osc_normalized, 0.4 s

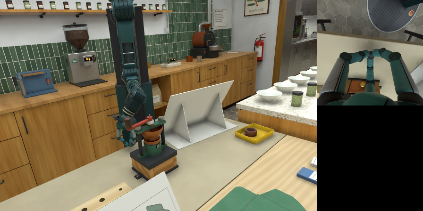R 301 -42 833, 0 0 -100, -19 98 0, 10, tips 0 -11 151, 13 8 151, -12 7 152. Base. Camera 1247 50 1334, -95 7 -32, 10 99 -8

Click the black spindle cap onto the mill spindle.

[0.183, 0.048, 0.439, 0.003, 0.011, 0.413, 0.64, 0.000, 0.000, 0.000, 0.000, 0.000, 0.000, 0.000, 0.000, 0.000, 0.000, 0.000, 0.000]
